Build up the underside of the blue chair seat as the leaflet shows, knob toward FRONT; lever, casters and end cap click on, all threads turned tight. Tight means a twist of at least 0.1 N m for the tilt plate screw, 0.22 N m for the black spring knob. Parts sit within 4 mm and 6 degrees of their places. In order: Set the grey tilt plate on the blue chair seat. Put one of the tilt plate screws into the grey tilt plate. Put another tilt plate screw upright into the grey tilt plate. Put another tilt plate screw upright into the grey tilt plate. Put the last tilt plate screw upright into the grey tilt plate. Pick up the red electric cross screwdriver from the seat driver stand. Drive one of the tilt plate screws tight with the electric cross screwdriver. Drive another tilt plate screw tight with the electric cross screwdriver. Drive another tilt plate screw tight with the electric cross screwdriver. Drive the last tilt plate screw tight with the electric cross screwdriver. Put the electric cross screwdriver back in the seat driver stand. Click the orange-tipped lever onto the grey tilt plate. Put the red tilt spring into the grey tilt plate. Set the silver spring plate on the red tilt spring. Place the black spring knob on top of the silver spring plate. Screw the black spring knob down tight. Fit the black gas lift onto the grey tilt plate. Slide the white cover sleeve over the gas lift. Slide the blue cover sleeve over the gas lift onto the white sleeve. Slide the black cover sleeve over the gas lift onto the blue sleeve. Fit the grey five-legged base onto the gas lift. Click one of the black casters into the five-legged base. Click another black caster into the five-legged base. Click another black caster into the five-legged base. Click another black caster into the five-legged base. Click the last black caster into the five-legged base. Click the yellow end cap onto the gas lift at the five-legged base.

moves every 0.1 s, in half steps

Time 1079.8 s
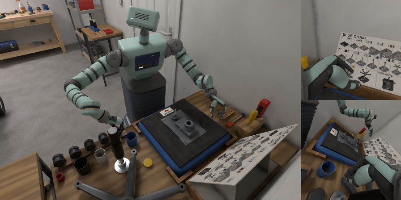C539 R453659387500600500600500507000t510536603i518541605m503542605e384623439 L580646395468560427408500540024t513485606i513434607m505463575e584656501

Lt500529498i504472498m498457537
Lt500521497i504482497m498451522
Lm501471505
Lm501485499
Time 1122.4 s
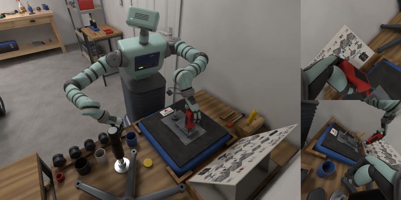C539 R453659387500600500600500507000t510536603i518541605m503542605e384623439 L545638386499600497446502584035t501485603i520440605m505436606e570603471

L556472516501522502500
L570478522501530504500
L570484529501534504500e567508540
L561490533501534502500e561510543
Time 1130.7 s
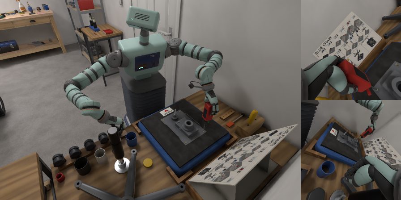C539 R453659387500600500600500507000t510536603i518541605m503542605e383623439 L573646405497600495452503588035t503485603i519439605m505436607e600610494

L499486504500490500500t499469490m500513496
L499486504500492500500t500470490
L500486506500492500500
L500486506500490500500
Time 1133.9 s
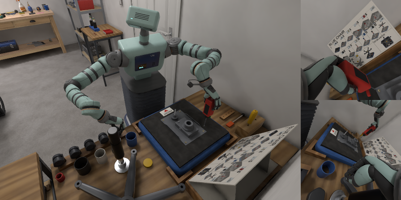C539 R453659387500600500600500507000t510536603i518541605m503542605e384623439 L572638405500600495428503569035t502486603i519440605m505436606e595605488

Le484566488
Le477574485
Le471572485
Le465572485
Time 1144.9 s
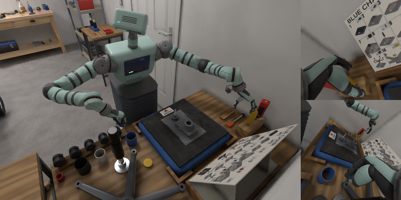C539 R454654391500600500600500504000t510536603i518541605m503542605e365617419 L619647409499600492414503550066t513500605i518422605m504421605e585626495

L507496511498500501500 B505478510
hold
R506494509
hold
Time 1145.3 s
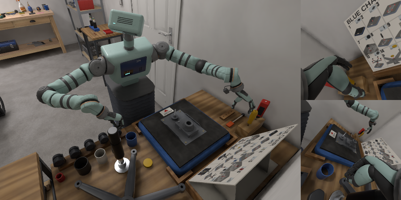C539 R452654388500600500600500505000t510536603i518541605m503542605e363617414 L617647409499600492413503549066t513500605i518422605m504421605e582626495

hold
hold
hold
hold
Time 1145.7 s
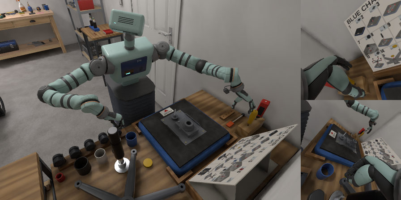C539 R453654388500600500600500505000t510536603i518541605m503542605e363617414 L618647409499600492413503549066t513500605i518422605m504421605e582626494

hold
hold
hold
R498502501 L498502501e495510491
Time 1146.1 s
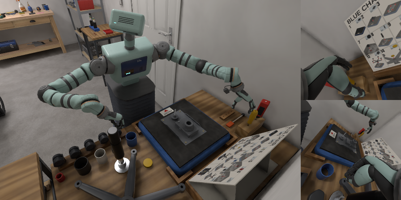C539 R453654389500600500600500505000t510536603i518541605m503542605e363617414 L618647409499600492413503549066t513500605i518422605m504421605e582626494

R500514500e504508493 L498516501e491538484
R501526502e502510491 L498528501e490562478
R501524502e500512492 L501526502e489566474
Re500504494 L501506502e484552473
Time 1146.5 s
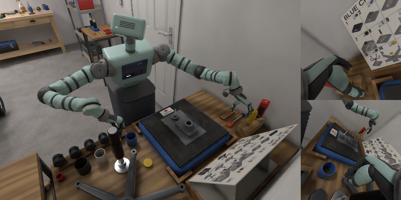C539 R453659388500600500600500505000t510536603i518541605m503542605e363618413 L618653409498600492413503549066t513500605i518422605m504421605e580638491

R497494505 L497490505e484524479
Le489504490
L497494505
hold
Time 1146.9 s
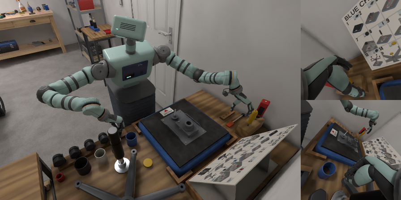C539 R453659389500600500600500505000t510536603i518541605m503542605e362617413 L617652409499600491413503549066t513500605i518422605m504421605e578641489

hold
R501498498 L502512508499504498500t500496500i500504500m500505500
R503496495 L501532518499510496500
R501496498500498500500 L506550531498516494500t500496500i500504500m500505500
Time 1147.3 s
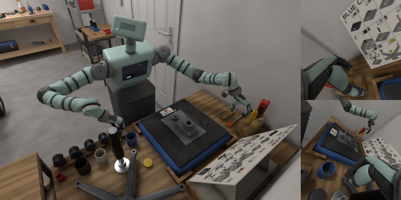C539 R453659388500600500600500505000t510536603i518541605m503542605e363618413 L618656410500600492415504552060t513497605i518425605m504425605e579644492

R501496502 L516562543500520494500t500496500i500504500m500505500
L520566553503522495500t500496500i500505500m500504500
L522564558504522499500t500496500
L524564560504522501500t500496500m500502500
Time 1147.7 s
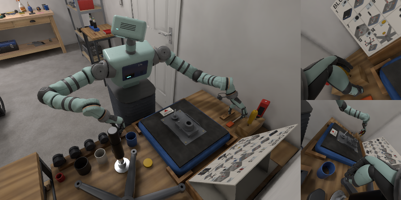C539 R453659388500600500600500506000t510536603i518541605m503542605e363618413 L622671421502600493424506565051t513493605i518430605m504430605e581652507

L526564557506522500500t500486499i500508499m500505499
L526566551506522500500t500497500i500503500m500502500
L526570543507522502500t500502500i500498500m500499500
L522562529507520502500
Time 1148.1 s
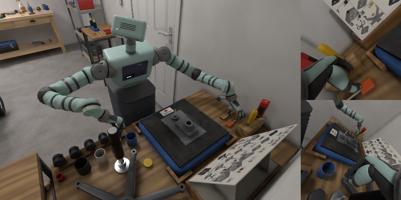C539 R453659388500600500600500506000t510536603i518541605m503542605e363618413 L628686433501600498437502578042t513487605i518433605m504432605e582655518

L516544514504514501500
L508524506504508499500t500502500
L501506504502504499500
hold
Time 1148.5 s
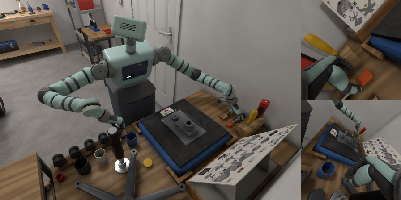C539 R453659388500600500600500506000t510536603i518541605m503542605e363618412 L630693434500600500443500582048t513491605i518430605m504431605e581656518

hold
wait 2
L498496501
R498498501 L498496499
hold
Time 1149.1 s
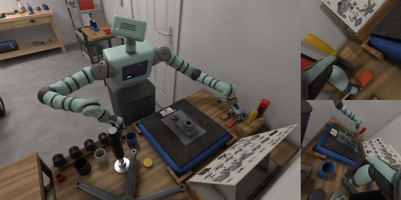C539 R453659388500600500600500506000t510536603i518541605m503542605e363618412 L630693434500600500443500582048t513491605i518430605m504431605e581656517

hold
L499500502
L497522503
L497544503
L499542502
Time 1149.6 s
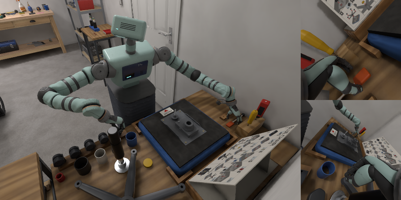C539 R453659388500600500600500506000t510536603i518541605m503542605e363618412 L630699434500600500443500582048t513491605i518430605m504431605e580658517

L499528502
L497514503
hold
hold
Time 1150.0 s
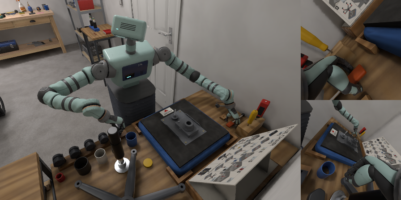C539 R453659387500600500600500506000t510536603i518541605m503542605e363618412 L630703434500600500443500582048t513491605i518430605m504431605e579659517

hold
Lt500497500i500503500m500503500
Lt500495500i500505500m500505500
Lt500495500i500505500m500505500
Lt500496500i500505500m500505500
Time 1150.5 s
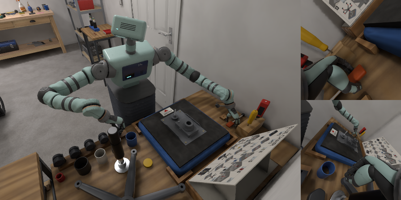C539 R453659387500600500600500506000t510536603i518541605m503542605e363618412 L630703434500600500443500582040t513487605i518435605m504435605e579659517

Lt500496500i500505500m500505500
Lt500496500i500505500m500505500
Lt500496500i500505500m500505500
Lt500496500i500505500m500505500
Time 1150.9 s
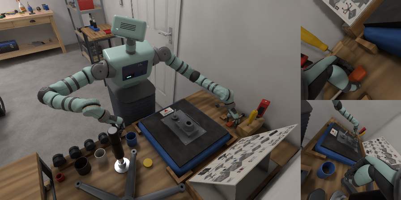C539 R453659387500600500600500506000t510536603i518541605m503542605e363618412 L630703434500600500443500582030t513483605i518441605m504441605e579659517

Lt500501500i500503500m499500500
Lt500490498i500505499m500503499
Lt501479495i500511497m500506498
Lt503471491i499516495m500509497
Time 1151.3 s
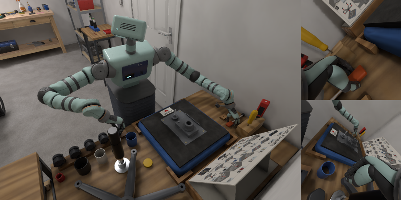C539 R453659387500600500600500506000t510536603i518541605m503542605e363618412 L630703434500600500443500582027t513481604i518442605m503441605e579659517

Lt503473491
Lt503473490i499518494m500511496
Lm501511496
Lt502473491
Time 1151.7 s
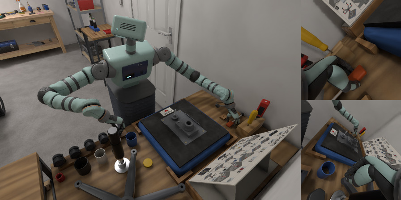C539 R453659387500600500600500506000t510536603i518541605m503542605e363618412 L630703434500600500443500582026t513481604i517442605m503442605e579659517

hold
Lt498493500i501501500m500506500
Lt498489500m500507501
hold
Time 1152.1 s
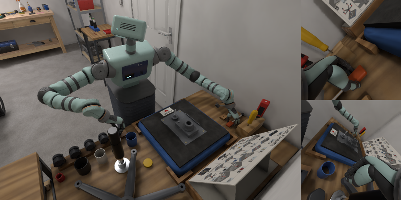C539 R453659388500600500600500506000t510536603i518541605m503542605e363618412 L630703434500600500443500582028t513482606i517441606m503442607e579659517

Lt499488499
R498498501 L501500502m500507499
hold
Lt499489499m500507500
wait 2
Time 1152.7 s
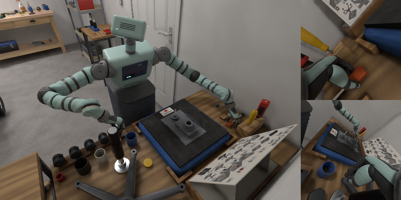C539 R453659387500600500600500506000t510536603i518541605m503542605e363618413 L630703434500600500443500582028t512482607i518441606m503442609e579659517

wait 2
L501498502
L501492502
L501476502499500502500
L498456501
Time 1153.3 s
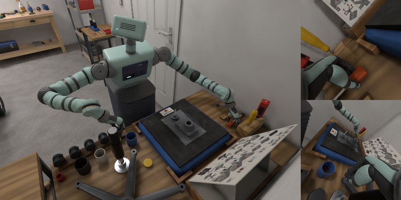C539 R453659387500600500600500506000t510536603i518541605m503542605e363618413 L630702434500600500443500582028t512481607i518441606m503442610e580658517

L485442500
L469436500
L446434498
L427432497
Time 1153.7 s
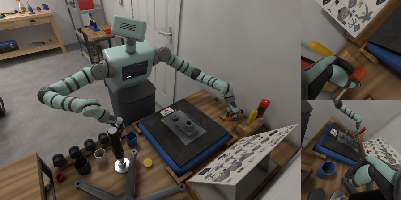C539 R453659387500600500600500506000t510536603i518541605m503542605e363618413 L623688434500600500443500582028t512481607i518440606m503441610e581656520

L418432495
L415432492498502501500
L412434490
L408438490
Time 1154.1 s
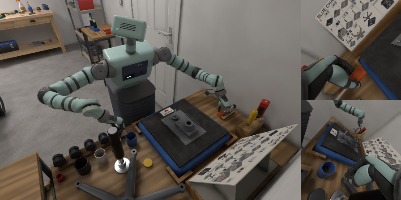C539 R453659387500600500600500506000t510536603i518541605m503542605e363618413 L604673432500600498443501582028t512481607i518440606m503441610e583654521

L406444488
L405448484
L404458480
L399464478500502500500
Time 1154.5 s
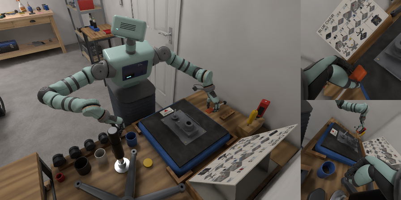C539 R453659387500600500600500506000t510536603i518541605m503542605e363618413 L583663428500600499443501582028t512481607i518440606m503441610e583651514

L398472476e487496435
L398482474e479498429
L397490472502500499500e474496426
L397496470e468494426
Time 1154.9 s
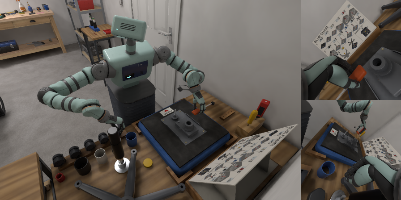C539 R453659387500600500600500506000t510536603i518541605m503542605e363618413 L561659421501600499444501583028t512481607i518440606m503441610e580649499

L398502467e461498426
L400506467502502499500e455500427
L402512466e448502429
L401516464502500499500e441504433
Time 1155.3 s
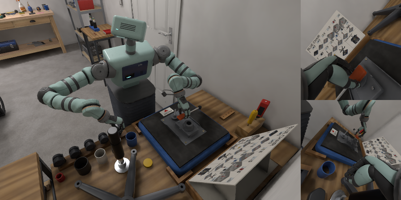C539 R453659387500600500600500506000t510536603i518541605m503542605e363618413 L538661413502600501444501583028t512481607i518440606m503441610e570649483

L403522464501500498500
L405524463
L409530462500502500500
R501496504 L415532461502502499500
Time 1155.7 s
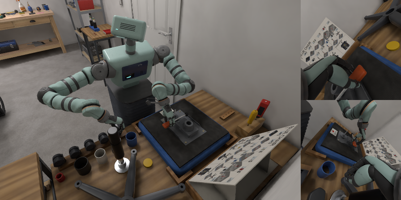C539 R453659387500600500600500506000t510536603i518541605m503542605e363618413 L517668404504600502445500583028t512481607i518440606m503441610e555649469

L436526470
L460516482500500500500
L483506492
hold
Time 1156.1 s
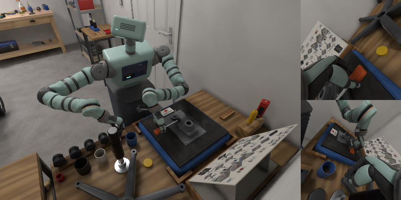C539 R453659387500600500600500506000t510536603i518541605m503542605e363618412 L507673398505600504445500583028t512481607i518440606m503441610e546650464

L501498504
hold
hold
hold
L501496504
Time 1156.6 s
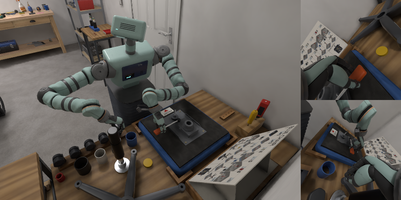C539 R453659387500600500600500506000t510536603i518541605m503542605e363618412 L507673398504600503445500583028t512481607i518440606m503441610e546650464

L503496505
hold
hold
hold
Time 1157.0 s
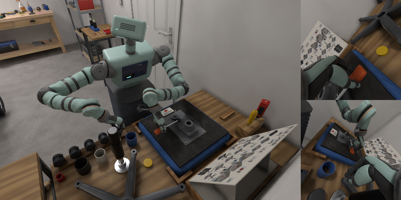C539 R453659387500600500600500506000t510536603i518541605m503542605e363618412 L507673398504600503445500583028t512481607i518440606m503441610e546650465

L498500501500502492500
L496502499500504485500
L496500499
hold
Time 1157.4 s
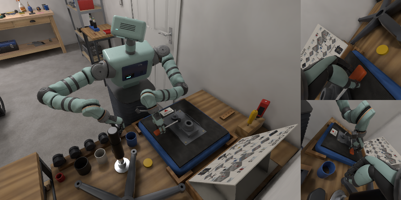C539 R453659387500600500600500506000t510536603i518541605m503542605e363618412 L507674398511599503446503584028t512481607i518440606m503441610e544649464

hold
hold
L503500505
L505504505500498500500
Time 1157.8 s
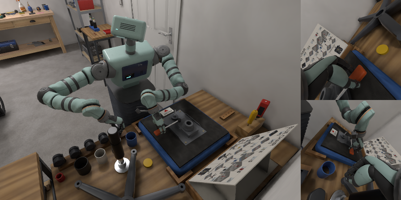C539 R453659387500600500600500506000t510536603i518541605m503542605e363618412 L507674398511599503446503584028t512481607i518440606m503441610e545650464

L503506505
L501506504
L499504502
L499502502
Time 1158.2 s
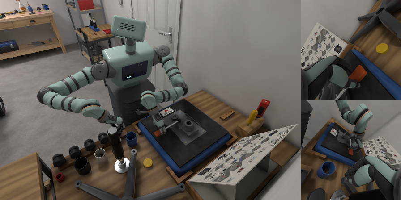C539 R453659387500600500600500506000t510536603i518541605m503542605e363618412 L507676398511599504446503584028t512481607i518440606m503441610e545650464

L499502502
L499502502
L498500501
L498500501
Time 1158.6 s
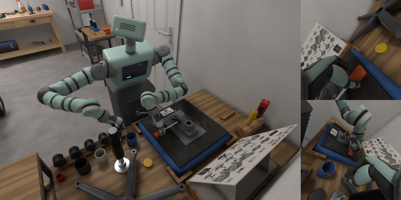C539 R453659387500600500600500506000t510536603i518541605m503542605e363618412 L507677398511599504446503584028t512481607i518440606m503441610e544651464

L499502504
L501504504
L503504503
hold
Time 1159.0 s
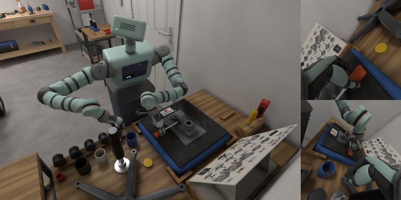C539 R453659387500600500600500506000t510536603i518541605m503542605e363618412 L507678398511599503446503584028t512481607i518440606m503441610e544651464

hold
Lt500492499i500502500m500506499
L501502504t500497500i500501500m500502500
Lt500501500i500499500m500499500
Lt500501500i500499500
Lt500502500i500498500m500498500
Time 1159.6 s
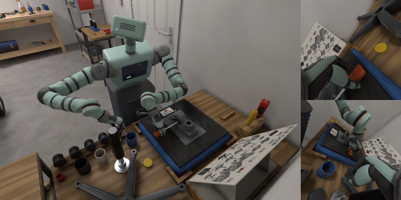C539 R453659387500600500600500506000t510536603i518541605m503542605e363618412 L507678398511599503446503584031t512483607i518439606m502440610e544651465

Lt500502499i500497499m500498499
Lt500505499i500495500m501495498
Lt501506498i500491500m501493497
Lt501508498i500487500m501491497
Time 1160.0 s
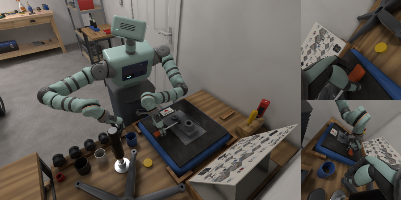C539 R453659387500600500600500506000t510536603i518541605m503542605e363618412 L507678398511599504446503584038t512486606i518435606m503436609e544651465

Lt501510498i500485499m500490497
Lt500507499i500491499
Li500497500m500497499
Lt500501500i500502500
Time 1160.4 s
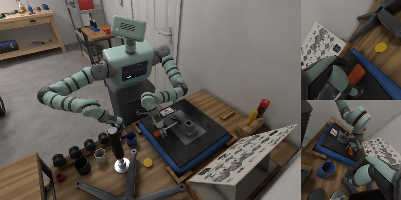C539 R453659387500600500600500506000t510536603i518541605m503542605e363618412 L507678398511599504446503584060t513496604i518421605m503426605e544651465

Li500504500
Li500504500
Li500504500
Lt500499500
L501494502t500496500i500503500m500503500
L501480502t500494500i500505500m500505500
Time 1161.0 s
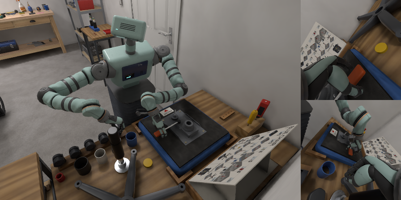C539 R453659387500600500600500506000t510536603i518541605m503542605e363618412 L507678398511599504446503584055t513495604i518427605m503427605e544651465

L501464504t500494500i500505500m500505500
L508462508t500495500i500505500m500505500
L521468515t500495500i500505500m500505500
L535476524499500498500t500496500i500505500m500505500
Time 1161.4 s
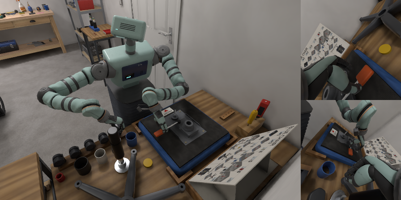C539 R453659387500600500600500506000t510536603i518541605m503542605e363618412 L510671400511599503446503584041t513487604i518434605m503434605e546650465

L544484532t500496500i500505500m500505500
L549490535500502500500t500496500i500505500m500505500
L549490535501502502500t500496500i500505500m500505500
L544492534499504504500t500496500i500505500m500505500
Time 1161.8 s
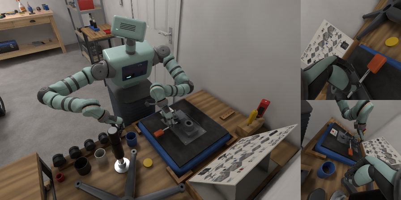C539 R453659387500600500600500506000t510536603i518541605m503542605e363618412 L521669407510599502447503585030t513483604i518440605m504440605e555651471

L541494530500508506500t500497500i500505500m500505500
L543496530500508506500t500496500i500505500m500505500
L543496530498508507500i500505500m500505500
L543494530498508509500t500496500i500505500m500505500
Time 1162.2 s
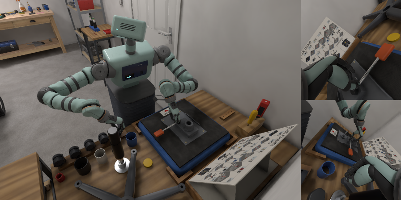C539 R453659387500600500600500506000t510536603i518541605m503542605e363618413 L529669412506600501452502588021t513479604i518445605m504446605e565653481

L541496528500508508500t500496500i500505500m500505500
L535500524500506506500t500496500i500505500m500505500
L528502519499504504500t500496500i500505500m500505500
L514506513t500496500i500505500m500505500
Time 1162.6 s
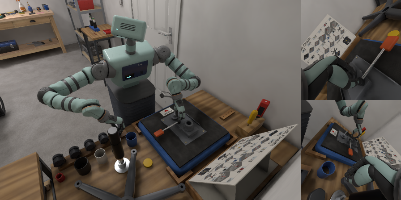C539 R453659387500600500600500506000t510536603i518541605m503542605e363618413 L537669417501600500456501590010t513474604i518452606m504453605e572654490

L503510505t500496500i500506500m500505500
Lt499496500i500506500m500505500
Lt499495500
Lt500495500
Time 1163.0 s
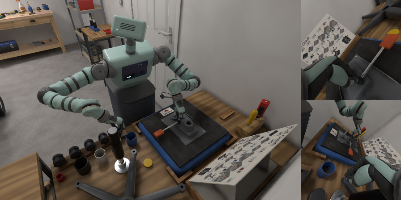C539 R453659387500600500600500506000t510536603i518541605m503542605e363618413 L537671418501600500456500590000t512469604i518459605m504458606e572655491

Lt500495500
L499500502t500495500
L499506502501502502500t500497499i500501499m500501499
L499510502t501495498i500502499
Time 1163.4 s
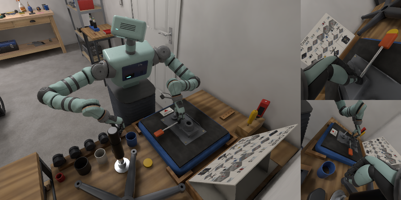C539 R453659387500600500600500506000t510536603i518541605m503542605e363618413 L537672418500600500457500590000t512467605i518460605m504459605e572656491

L501510502t501496498
L501508502t501495499m500501500
L501506502t501495499
L499506504
